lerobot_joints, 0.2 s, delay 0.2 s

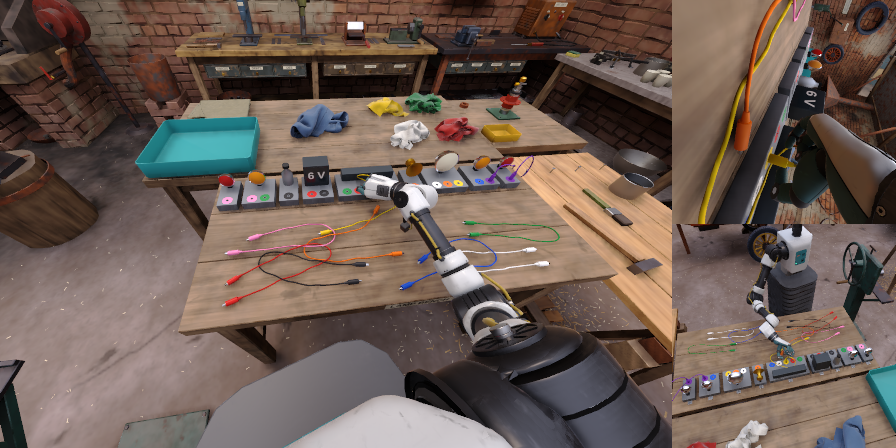R joints 15 37 94 61 -39 -94, 612 -409 851, 81 -33 -49, 40 92 4, 18, tips 15 24 107, 17 70 108, 6 44 65, -10 41 58, -22 41 52. Torso joints 297. Base. Camera 100 -36 1391, 57 -27 -78, -39 -92 3
{"j1.pos": 15.2, "j2.pos": 36.7, "j3.pos": 94.0, "j4.pos": 60.8, "j5.pos": -38.8, "j6.pos": -94.4, "grip.pos": 18, "thumb_x.pos": 14.9, "thumb_y.pos": 24.4, "thumb_z.pos": 106.8, "index_x.pos": 17.2, "index_y.pos": 69.7, "index_z.pos": 108.3, "middle_x.pos": 6.5, "middle_y.pos": 44.4, "middle_z.pos": 65.3, "ring_x.pos": -10.2, "ring_y.pos": 41.5, "ring_z.pos": 58.0, "little_x.pos": -21.8, "little_y.pos": 40.6, "little_z.pos": 51.9, "t1.pos": 297.0, "forward.pos": 0.0, "left.pos": 0.0, "turn_left.pos": 0.0}

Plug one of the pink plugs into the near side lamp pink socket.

{"j1.pos": 5.6, "j2.pos": 42.7, "j3.pos": 107.8, "j4.pos": 52.6, "j5.pos": -36.0, "j6.pos": -77.1, "grip.pos": 29, "thumb_x.pos": 15.9, "thumb_y.pos": 17.4, "thumb_z.pos": 105.8, "index_x.pos": 16.0, "index_y.pos": 76.8, "index_z.pos": 107.8, "middle_x.pos": 6.5, "middle_y.pos": 43.3, "middle_z.pos": 73.8, "ring_x.pos": -10.2, "ring_y.pos": 40.0, "ring_z.pos": 66.0, "little_x.pos": -21.5, "little_y.pos": 38.6, "little_z.pos": 59.4, "t1.pos": 297.1, "forward.pos": 0.0, "left.pos": 0.1, "turn_left.pos": 0.0}
